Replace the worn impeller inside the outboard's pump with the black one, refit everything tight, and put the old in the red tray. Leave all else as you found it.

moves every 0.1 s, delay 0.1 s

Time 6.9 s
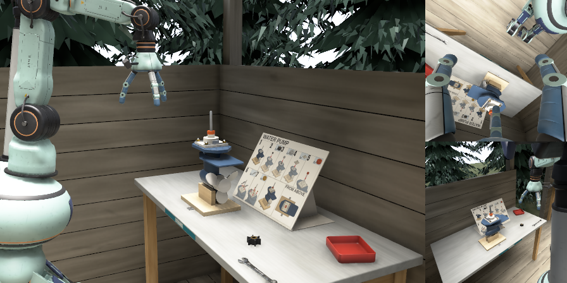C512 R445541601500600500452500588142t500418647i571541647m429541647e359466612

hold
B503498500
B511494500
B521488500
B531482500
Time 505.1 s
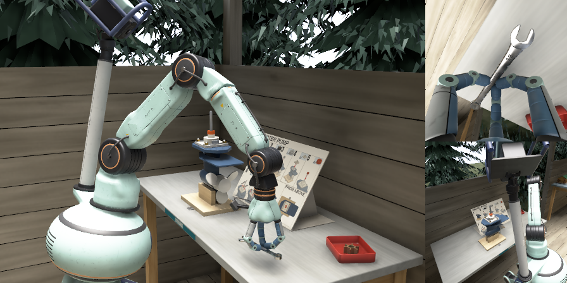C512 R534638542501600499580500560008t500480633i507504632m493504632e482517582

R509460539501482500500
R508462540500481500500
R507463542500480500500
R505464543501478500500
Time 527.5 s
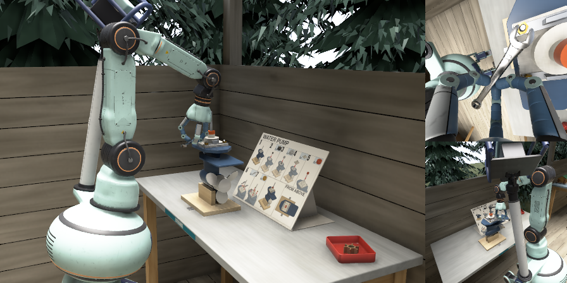C512 R478587651475597507592526469007t500481633i506504633m494504633e426493602

R500503502
R500502501
R498501500
R497501500
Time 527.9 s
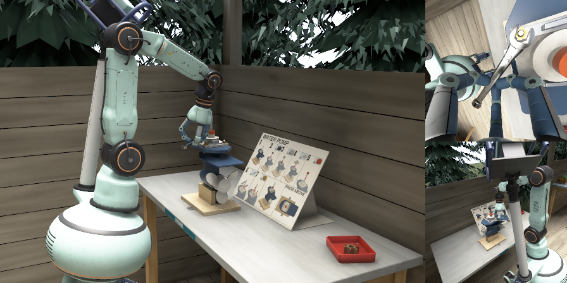C512 R478588652475597507592526470007t500481633i506504633m494504633e426493603

R497501500
R500500500
R502500500
R503501500
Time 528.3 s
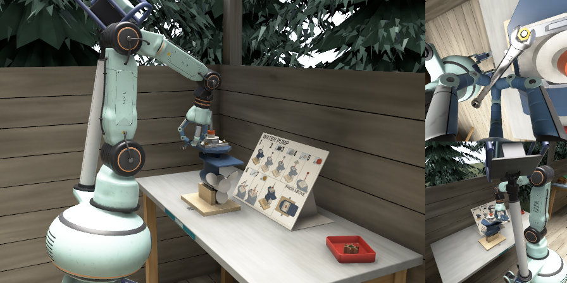C512 R477588652475597507592526469007t500481633i506504632m494504633e426493602

hold
hold
R498501501500501500500
R495501501500505500500
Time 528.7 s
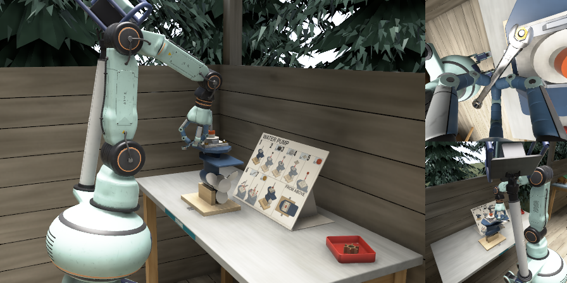C512 R478588652475597507592526470006t500481634i506504632m494504633e427493603

R493500502500510500500
R491499503500513500500
R489500504500515499500
R488500505498516496500
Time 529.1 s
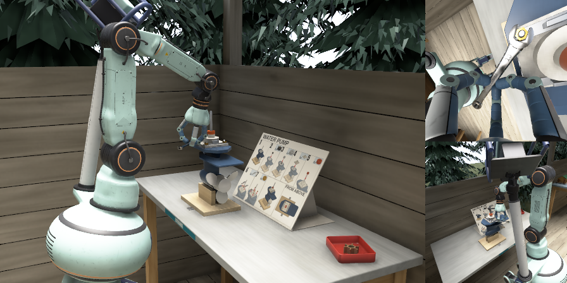C512 R475589653476597511587526458007t500481633i506504633m494504633e424493601

R488499506495517493500
R488499507492518490500
R488499508490518489500
R488498510489519489500
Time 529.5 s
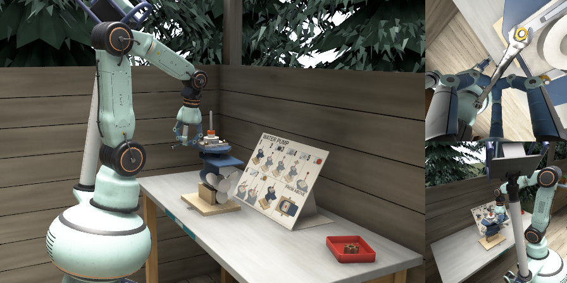C512 R470589655491599507573511433007t500482633i506505633m494505633e421494591

R489498511489519490500
R491499510492515493500
R494499509495511496500
R496500506498508498500
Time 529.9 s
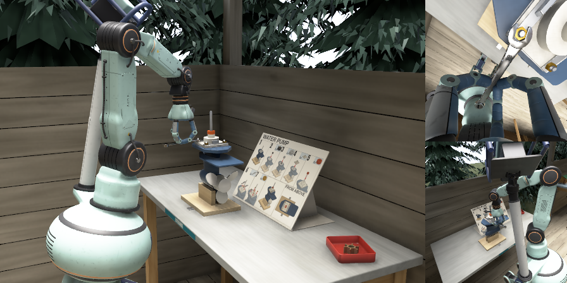C512 R466588658503600495557494418008t500483632i506506634m494507634e427494589

R497500505499505499500
hold
hold
hold
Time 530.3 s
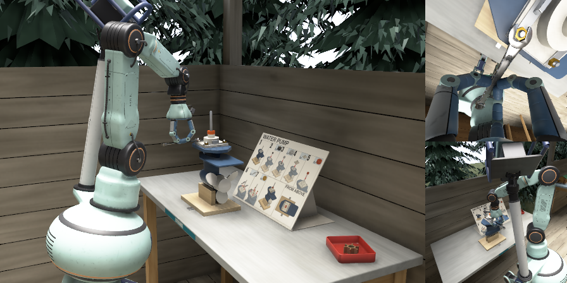C512 R465588659504600492550491414008t500483632i506507634m494507634e429494591

R502500499500495500500
R504500496501490500500
R502499493503491502500
R498499491505495504500
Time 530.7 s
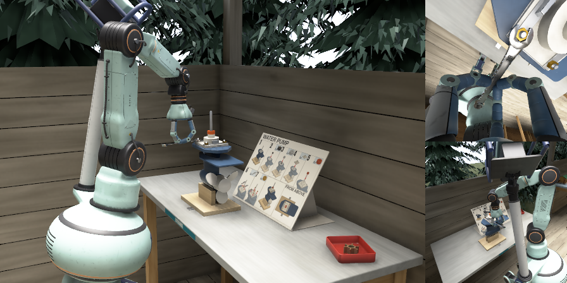C512 R466588658504600494557492418007t500482632i506506634m494506634e426494589

R495498490507498505500
R494497490508499506500
R495496492509500507500
R498493494510500507500
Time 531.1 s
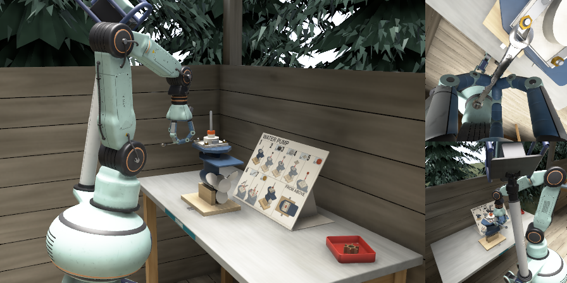C512 R464587655497600503560504420007t500481633i506505633m494505633e420495585

R503484493506495504500
R510474489502488500500
R522471482500481497500
R532473475499475495500
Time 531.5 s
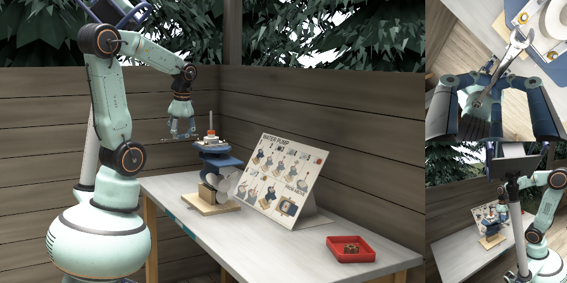C512 R465580652490599512566515426007t500481633i506505633m494504633e411495585

R538484470499472495500
R542495467499471495500
R543505466498472496500
R543511465497473496500
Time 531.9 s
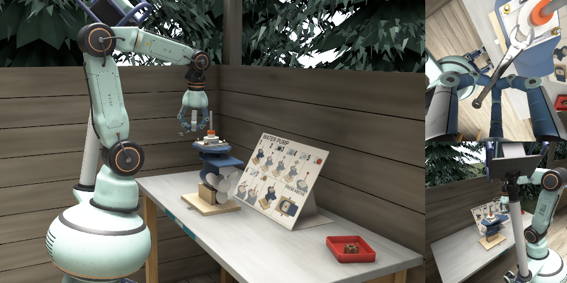C512 R481573639493599509590510458007t500481633i506505633m494504633e408494596

R542516465498475496500
R540520466498477496500
R538523465498478496500
R536525464498480497500
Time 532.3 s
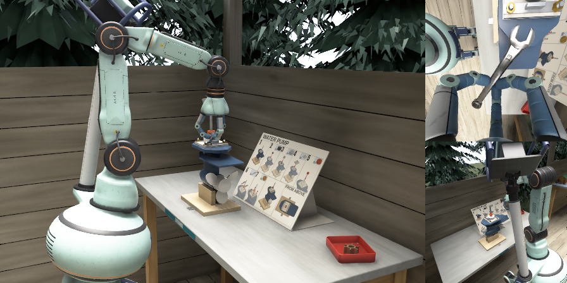C512 R499579624496600506600505495007t500481633i506505633m494504633e419493608

R535527464497481497500
R533528464497482497500
R531529463498484498500
R529530463498485498500
